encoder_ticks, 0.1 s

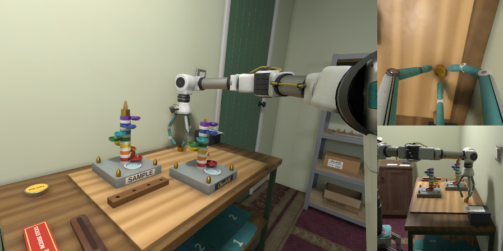R joints 108 51 -105 54 -81 87 -148, 687 -436 51, 1 0 -100, 87 -50 1, 43, tips 0 -28 200, 24 14 199, -24 14 199. Torso joints 238. Base. Camera 152 290 310, 55 -81 -18, -82 -57 7
3272,2627,855,2666,1125,3034,368,43,0,-28,200,24,14,199,-24,14,199,238,0,0,2048

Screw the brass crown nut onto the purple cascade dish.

3260,2629,855,2668,1124,3021,368,44,0,-28,200,24,14,199,-24,14,199,238,0,0,2048
